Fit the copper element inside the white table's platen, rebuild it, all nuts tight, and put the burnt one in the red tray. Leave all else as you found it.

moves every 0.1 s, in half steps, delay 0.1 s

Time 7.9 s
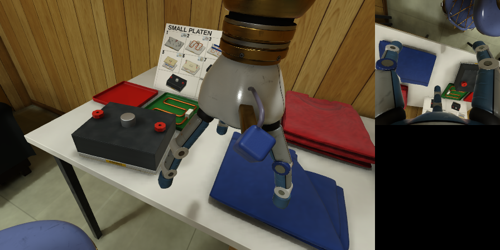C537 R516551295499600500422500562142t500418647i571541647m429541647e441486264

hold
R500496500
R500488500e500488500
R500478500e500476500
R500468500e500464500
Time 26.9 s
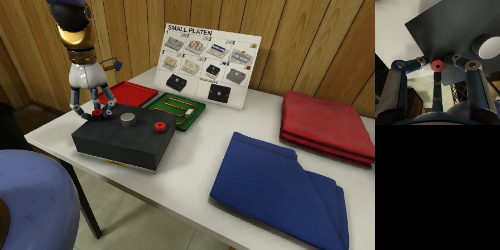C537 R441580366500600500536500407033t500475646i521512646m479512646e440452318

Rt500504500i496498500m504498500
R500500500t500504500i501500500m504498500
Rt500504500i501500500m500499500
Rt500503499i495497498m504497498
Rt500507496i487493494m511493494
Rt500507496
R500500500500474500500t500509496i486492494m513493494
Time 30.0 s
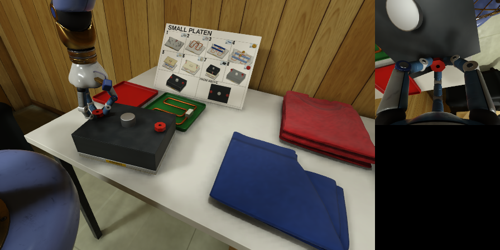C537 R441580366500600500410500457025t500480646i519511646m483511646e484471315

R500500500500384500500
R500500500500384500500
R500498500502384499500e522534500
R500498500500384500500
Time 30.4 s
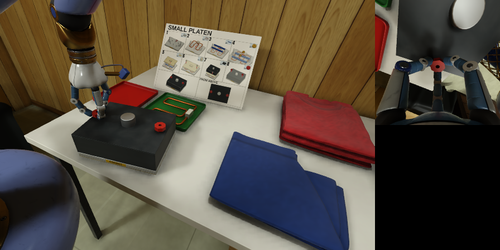C537 R440580366500600500474500403025t500480646i518511646m482510646e490478315

R500498500499384498500
R500500500499408498500
R500500500500454500500e509514500
hold
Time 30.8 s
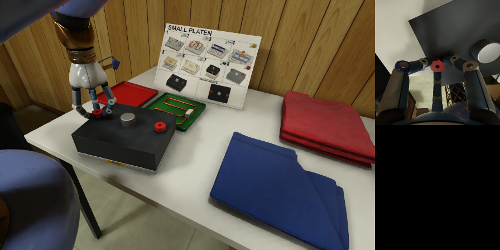C537 R440580366500600500552500414025t500480646i518511646m482510646e494483315

hold
Rt500510496i487491493m515493493
Rt500503499i495497498m505497498
Rt500499500i501500500m499500500
Rt500499500i501501500m499501500
Rt500498500i502501500m499501500
Rt500498500i502501500m499501500
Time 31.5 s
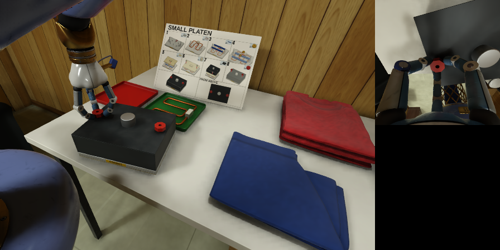C537 R441580366500600500556500417029t500478646i519512647m480511647e495484315

Rt500495500i504502500m496502500
Ri504502500m496503500
Rt500496500m497502500
hold
R499498498500508500500i501500500
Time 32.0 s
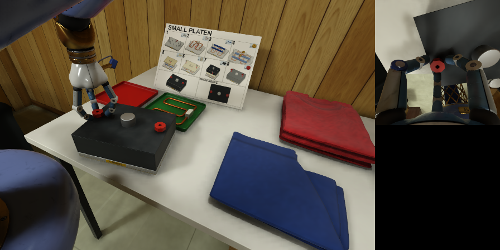C537 R441580366500600500556500417038t500473646i523514647m476514647e495484315

R499498498500548500500
R500500500500592500500e485478501
R500500500501612502500
R500500500501614502500
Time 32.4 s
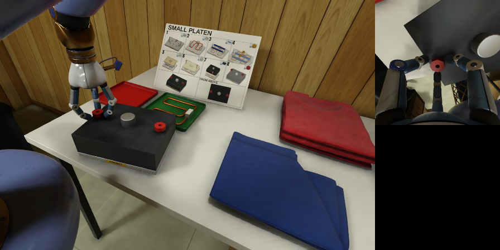C537 R440580366500600500524500403040t500472646i524514647m476514647e493482315

R500498500500616500500e479472502
R501498502500616500500
R500500500501616502500
R500500500501616502500
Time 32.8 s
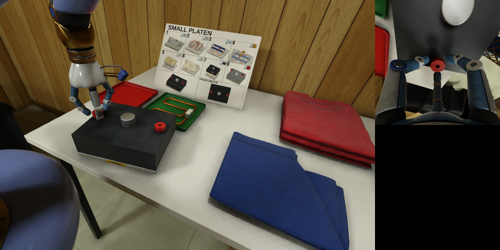C537 R441580366500600500442500419040t500472646i524514647m476514647e488475315

R500498500500616500500e470470502
R500498500500616500500
R500500500500614500500
R500500500501614502500
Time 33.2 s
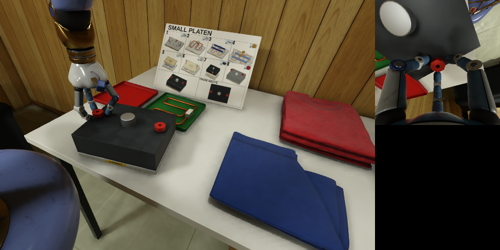C537 R441580366500600500400500492040t500472646i524514647m476514647e481468315

R500500500501616502500e466474500
R502498499500616500500
R500498500500616500500
R498498501501616502500e462478502
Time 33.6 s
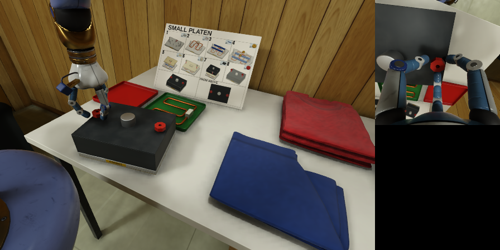C537 R441580366500600500429500570040t500472646i524514647m476514647e473462316

R500500500501616502500
R502500499501614502500
R500498500500614500500
R500498500500616500500e464486501
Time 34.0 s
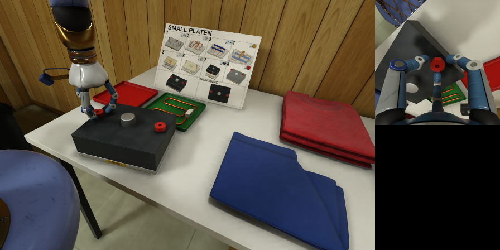C537 R441580366500600500508500600040t500472646i524514647m476514647e464457316

R500500500501616502500
R501500497501614502500
R499498498500614500500
R500498500500616500500
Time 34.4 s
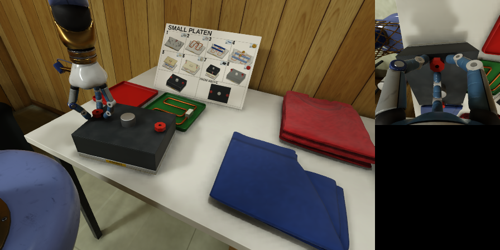C537 R441580366500600500581500559040t500472646i524514647m476514647e456454316

R501500502500616500500
R500500500500614500500e470494502
R499500498500614500500
R499498498500616500500
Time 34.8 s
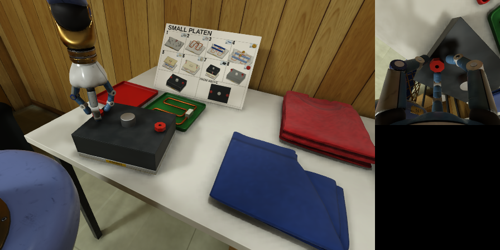C537 R441580366500600500597500477040t500472646i524514647m476514647e448453317

R500498500500616500500
R500500500500608500500
R500500500500566500500
R500500500502524499500
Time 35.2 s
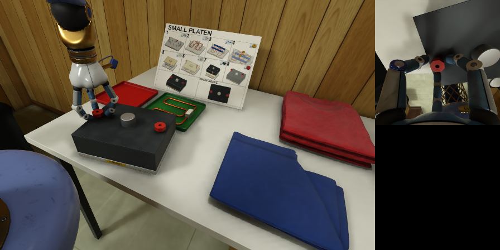C537 R441580366500600500547500412040t500472646i524514647m476514647e441452317

hold
hold
hold
Rt500504500i496497500m504498500
hold
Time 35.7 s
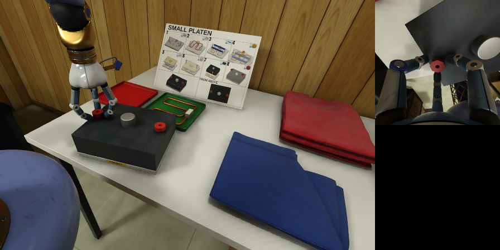C537 R441580366500600500537500407040t500472646i524514647m476514647e440452317

Rt500504500i496497500m504498500
Rt500504500i496498500m505498500
Rt500504500i496498500m505497500
Rt500504500i496498500m501500500
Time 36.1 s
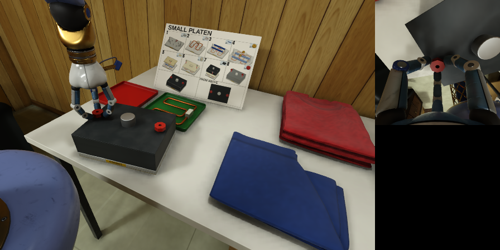C537 R441580366500600500537500407030t500477646i520511647m479512647e440452317

Rt500501500i498499499m502499499
Rt500505498i491495496m510494496
Rt500510495i486492492m516491492
hold
R500498500500474500500
R500498500500428500500i488493494
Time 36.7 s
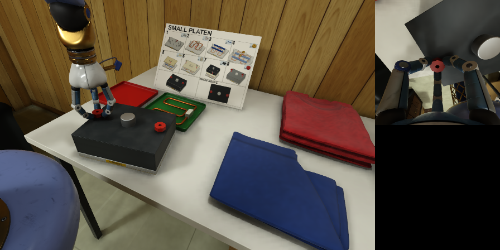C537 R441580366500600500544500410025t500479646i517510646m481511647e440452317

R500498500500396500500m514492493
R500498500499384498500t500511496i486491493m516491492
R498498501499384498500t500512495i484490492m518490491
R498498501500384500500t500514494i483489490m520489489e539506498
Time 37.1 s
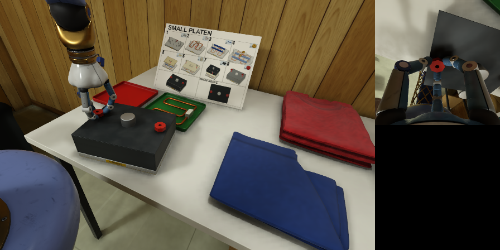C537 R441580366501600500596499470025t500480646i517511646m481511647e446452317

R500498500500384500500
R500498500500386500500i483488490
R500498500500386500500
R500498500500384500500e542510498
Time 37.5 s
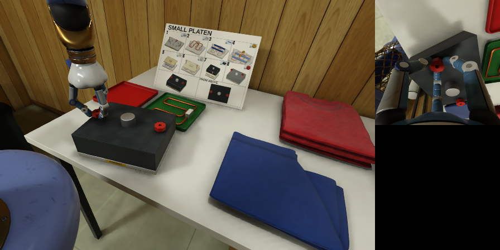C537 R441580366500600500590500544025t500480646i517511646m482511647e452453317

R500498500500384500500
R500498500499384498500
R500498500499386498500e541518497
R500498500500386500500
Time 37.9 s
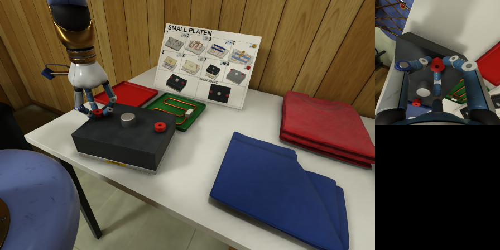C537 R441580366500600500524500597025t500480646i517510646m482510647e460455316

R500498500500384500500
R500498500499384498500
R500498500499384498500e543524500
R500498500500384500500
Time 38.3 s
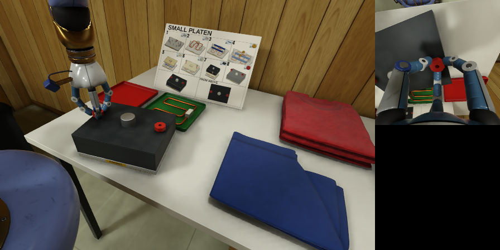C537 R440580366500600500434500575025t500479646i517510646m482510646e471461316

R500498500500386500500
R500498500499386498500
R500500500499384498500e540532499
R500498500500384500500
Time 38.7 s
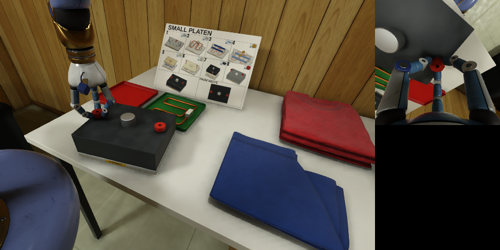C537 R440580366500600500400500509025t500480646i517510646m482510646e477465315

R501498502500384500500
R500500500499384498500
R501498502499384498500t500514493i484488490m518489490e531534499
R501498502500384500500
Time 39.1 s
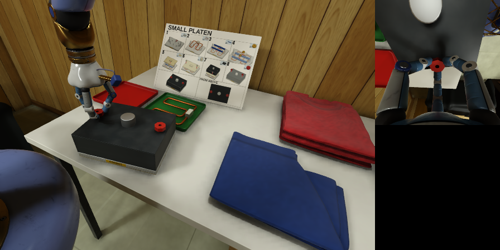C537 R440580366500600500429500430025t500480646i517510646m482511646e485472315

R501498502500386500500
R500498500499386498500e524532499
R498498501499384498500
R499498503500384500500
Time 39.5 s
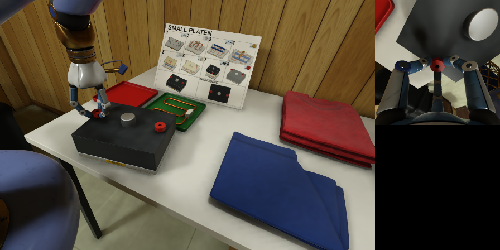C537 R440580366500600500506500400025t500480646i517510646m482511646e491479315

R499498503500410500500e518524500
R500500500500456500500
R500502500500488500500
hold
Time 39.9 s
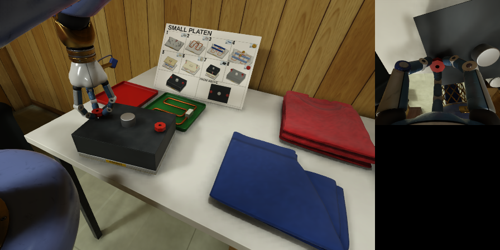C537 R440580366500600500555500417025t500480646i517510646m482511646e495484315

hold
Rt500510495i487491493m514490492
Rt500504499i496497498m505497498
Rt500499500i501500500m500501500
Rt500499500i501501500m499501500
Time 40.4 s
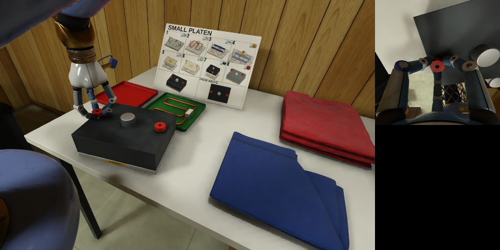C537 R440580366500600500555500417025t500479646i518510646m482511647e495484315

Rt500498500i501501500m499501500
Rt500498500i501501500m498501500
Rt500495500i505502500m495502500
Ri505502500
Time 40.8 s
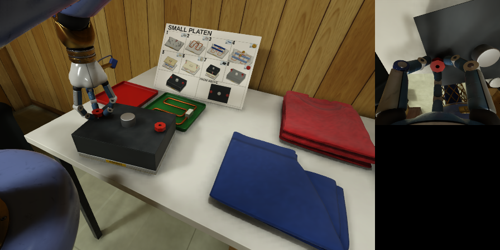C537 R440580366500600500555500417031t500477646i520512647m480513647e495484315

Ri504502500
Rt500498500
R500498500500508500500
R500498500500546500500
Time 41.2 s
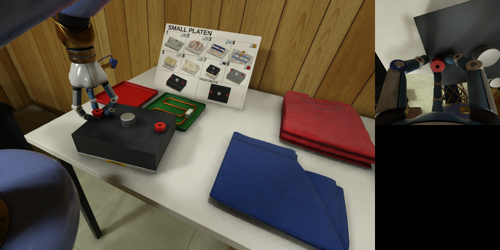C537 R440580366500600500553500415040t500472646i524514647m475515647e494484315

R500500500501588502500
R498500501501608502500e482474500
R500498500500612500500
R500498500500612500500
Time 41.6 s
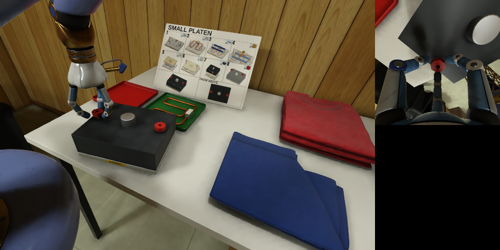C537 R440580366500600500494500400040t500472646i524514647m475515647e492480315

R500498500501612502500e477472499
R499500498501612502500
R499500498500612500500
R500498500500612500500e471470501
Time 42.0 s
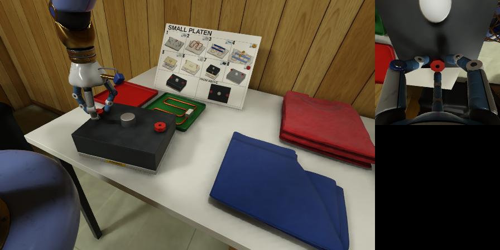C537 R441580366500600500422500438040t500472646i524514647m475515647e486473315

R500498500501604502500
R502500499501566502500
R500500500500524500500
hold
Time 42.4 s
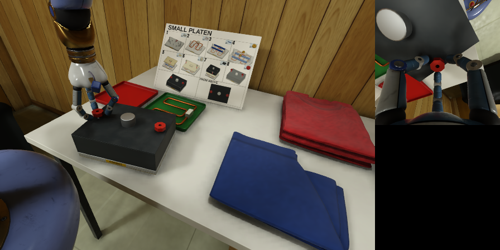C537 R441580366500600500400500494040t500472646i524514647m475515647e481467315

hold
hold
Rt500504500i496498500m505497499
hold
Rt500504500i496498500m505497500
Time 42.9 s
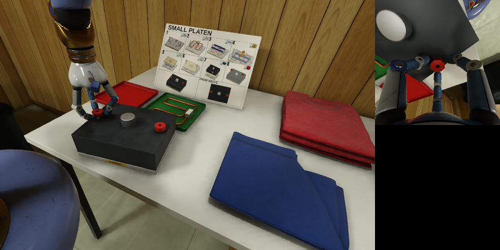C537 R441580366500600500400500494035t500475646i522513647m478513646e481467315

Rt500504500i496498500m504497500
Rt500504500i496498500m504498500
Rt500504500i496497500m504497500
Rt500501500i498499499m501499499
Rt500505498i491495496m508495496
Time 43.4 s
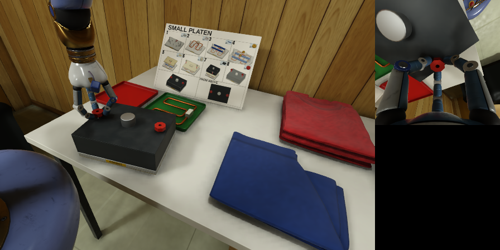C537 R441580366500600500400500494028t500478647i520511647m481511647e481467315

Rt500511495i484491492m515491492
Rt500515493i480489489m519489489
R500500500500474500500
R500498500500430500500
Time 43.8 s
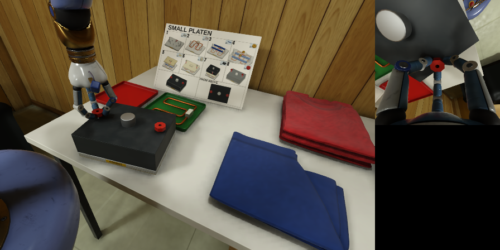C537 R441580366500600500400500494025t500479646i518510646m483510646e481467315

R501498502499400498500t500513494i482490490m518490490e533530499
R501500502499390498500
R501500502500388500500
R501500502500388500500
